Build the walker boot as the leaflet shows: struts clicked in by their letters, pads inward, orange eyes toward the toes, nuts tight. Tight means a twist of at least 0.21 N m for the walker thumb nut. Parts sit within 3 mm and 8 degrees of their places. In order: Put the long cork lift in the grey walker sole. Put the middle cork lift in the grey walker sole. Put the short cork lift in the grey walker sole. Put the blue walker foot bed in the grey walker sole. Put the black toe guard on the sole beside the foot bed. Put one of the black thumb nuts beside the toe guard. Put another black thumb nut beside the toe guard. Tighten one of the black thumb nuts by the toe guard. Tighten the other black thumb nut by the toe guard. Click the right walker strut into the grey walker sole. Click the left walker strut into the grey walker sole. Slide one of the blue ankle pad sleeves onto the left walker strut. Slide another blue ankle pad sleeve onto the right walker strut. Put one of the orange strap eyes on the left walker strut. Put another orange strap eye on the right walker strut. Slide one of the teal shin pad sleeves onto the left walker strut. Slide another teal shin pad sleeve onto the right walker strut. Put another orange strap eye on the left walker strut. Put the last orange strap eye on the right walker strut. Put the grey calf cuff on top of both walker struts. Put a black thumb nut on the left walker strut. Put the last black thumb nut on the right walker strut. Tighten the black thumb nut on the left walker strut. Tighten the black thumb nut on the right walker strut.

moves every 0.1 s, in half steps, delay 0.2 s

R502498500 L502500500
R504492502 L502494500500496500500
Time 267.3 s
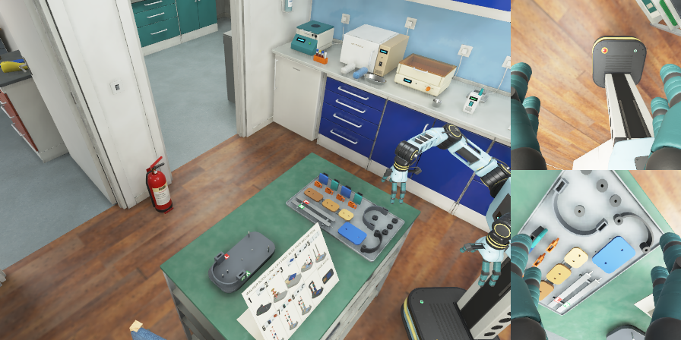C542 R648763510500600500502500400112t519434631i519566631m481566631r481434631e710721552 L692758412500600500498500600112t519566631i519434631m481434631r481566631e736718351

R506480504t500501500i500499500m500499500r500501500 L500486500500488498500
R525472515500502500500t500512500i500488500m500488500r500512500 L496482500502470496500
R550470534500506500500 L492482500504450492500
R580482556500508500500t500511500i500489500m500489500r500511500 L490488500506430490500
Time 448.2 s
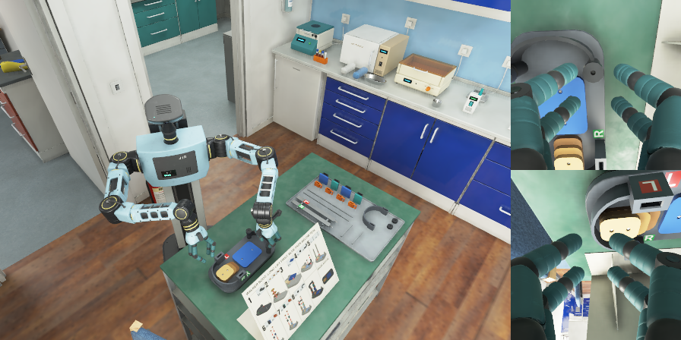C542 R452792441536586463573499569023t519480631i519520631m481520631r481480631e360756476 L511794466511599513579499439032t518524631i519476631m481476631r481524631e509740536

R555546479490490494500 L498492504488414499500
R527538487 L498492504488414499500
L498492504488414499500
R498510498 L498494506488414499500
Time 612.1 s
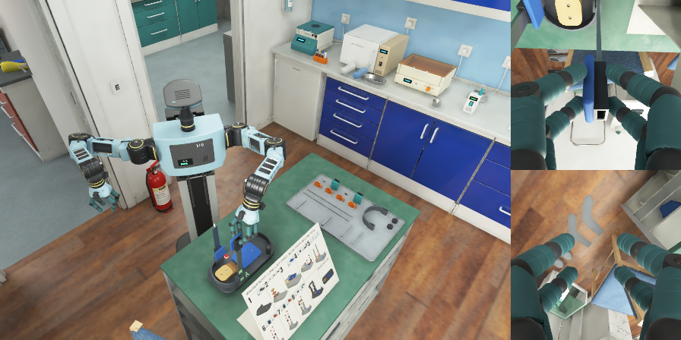C542 R337769490500600500600500502037t519473632i519527631m481527631r481473631e296732552 L484751436473591469574499433016t519516631i519484631m481483631r481517631e518719525

hold
Lr500474488
L502500504
L504500504
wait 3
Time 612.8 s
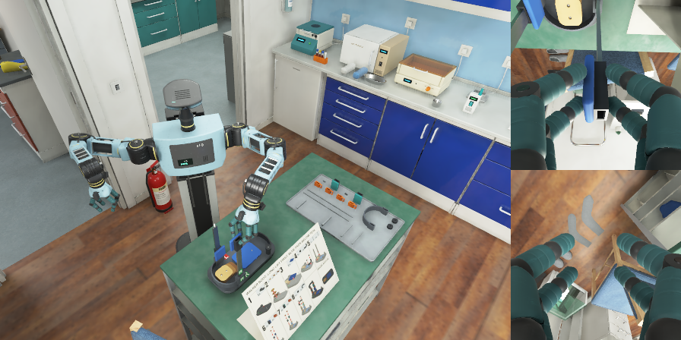C542 R337769490500600500600500502037t519473632i519527631m481527631r481473631e296732552 L484751436473591469574499433016t519516631i519484631m481483631r481517631e518719525

L502510504m500527487
L502524504r500474487
L502550504
L504572502r500473487
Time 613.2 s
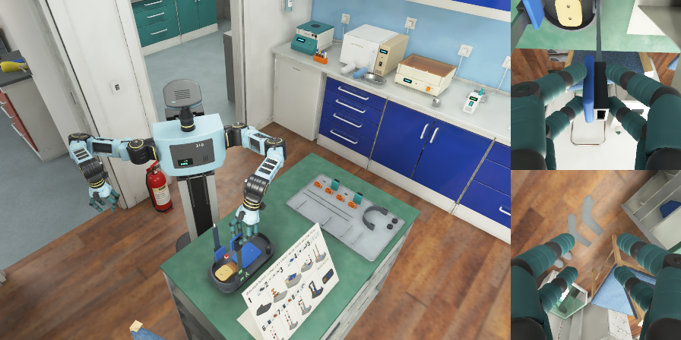C542 R337769490500600500600500502037t519473632i519527631m481527631r481473631e296732552 L484752436473591469574499433016t519516631i519484631m481483631r481517631e518720526

L504592504
L504602502
L502608504
L502610502
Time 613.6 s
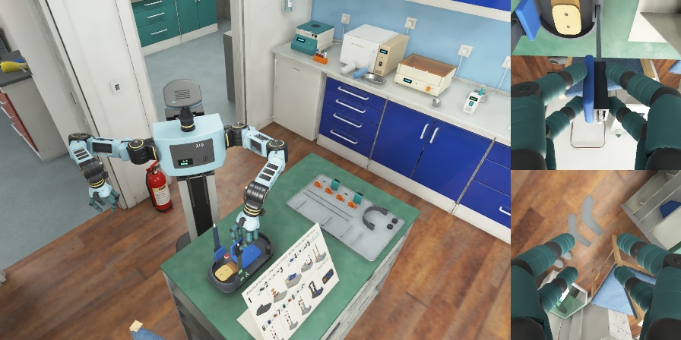C542 R337769490500600500600500502037t519473632i519527631m481527631r481473631e296732552 L484761436473591469574499433016t519516631i519484631m481483631r481517631e520724526

L502608504m500528487
L502606502
L502596504
L502582502500500500500
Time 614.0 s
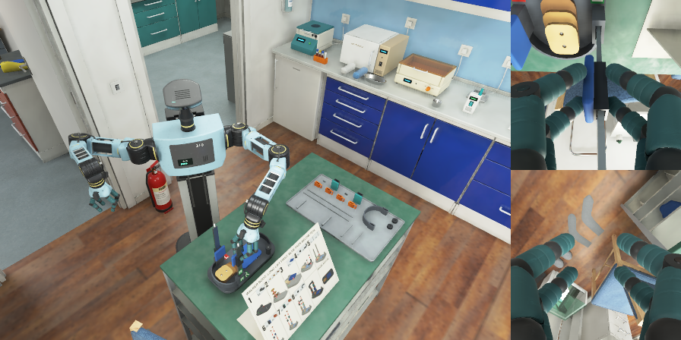C542 R337769490500600500600500502037t519473632i519527631m481527631r481473631e296732552 L484779436473591469574499433016t519516631i519484631m481483631r481517631e522731526

L502560502
L502542502t500506500i500493500m500522488r500478488
L502524504t500513500i500487500m500515491r500486491
Lm500513492r500488492
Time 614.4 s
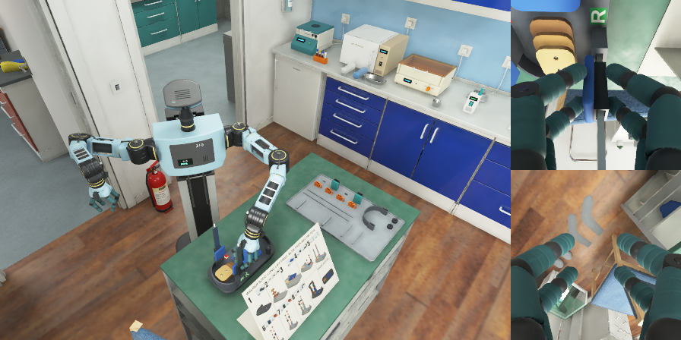C542 R337769490500600500600500502037t519473632i519527631m481527631r481473631e296732552 L484794436473591470574500433016t519516631i519484631m481483631r481517631e523737526

Lm500511493r500490493
Lm500508494r500492494
Lm500506496r500494496
Lm500504497r500496497
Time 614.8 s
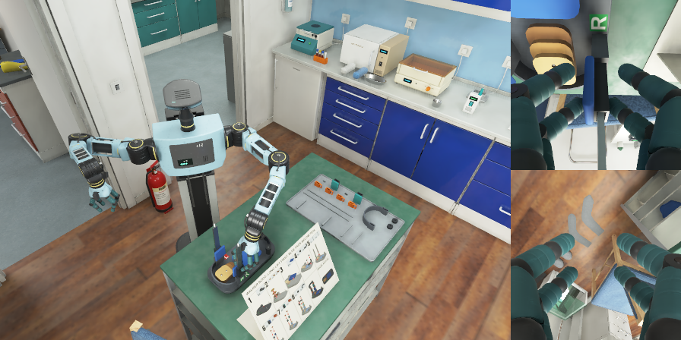C542 R337769490500600500600500502037t519473632i519527631m481527631r481473631e296732552 L484797436473591470574500433041t519529631i519472631m481483629r481518629e522739526

Lm500502499r500498499
Lm500501500r500499500
Lm500499501r500501501
Lm500497501r500503501
L502498502m500495502r500505502
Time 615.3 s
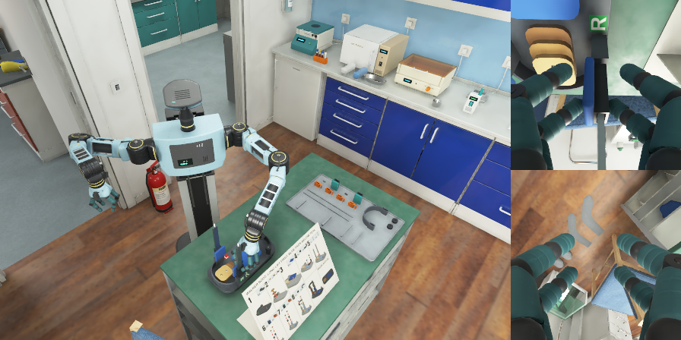C542 R337769490500600500600500502037t519473632i519527631m481527631r481473631e296732552 L484797436473591470574499433042t519529631i519471631m481481628r481519628e523739526

Lm500493502r500507502
Lm500493502r500507502
Lm500494502r500506502
Lm500496501
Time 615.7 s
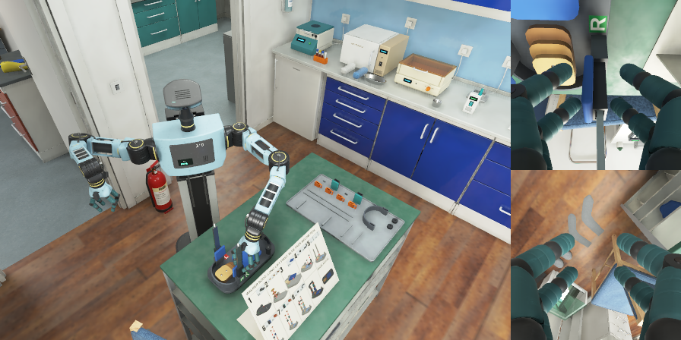C542 R337769490500600500600500502037t519473632i519527631m481527631r481473631e296732552 L484797436473591469574500433042t519529631i519471631m481476630r481524630e523739526

hold
L502498504
L508490508
L515478517
L528458533
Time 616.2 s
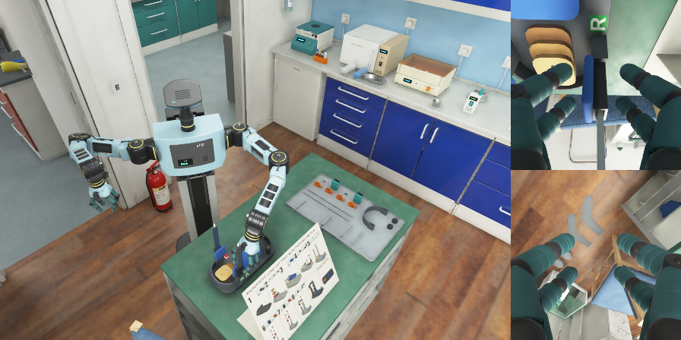C542 R337769490500600500600500502037t519473632i519527631m481527631r481473631e296732552 L484797436473591469574500433042t519529631i519471631m481471631r481529631e523739526

L542438548t500494500i500505500m500505500r500495500
L551418556500506500500t500490500e546460550
L559412561502512498500t500495500i500505500m500505500r500494500
L573436569504522496500t500495500i500505500m500505500r500494500
